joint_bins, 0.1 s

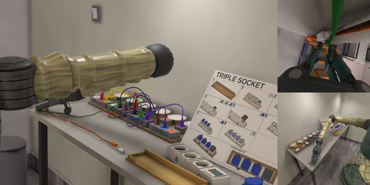R joints 94 33 65 102 -8 -8 94, 763 129 878, 20 89 -41, -98 22 0, 18. Torso joints 599. Camera -924 -935 1422, 91 33 -24, 35 -94 4

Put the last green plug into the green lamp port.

127 128 128 128 128 128 127 41 128
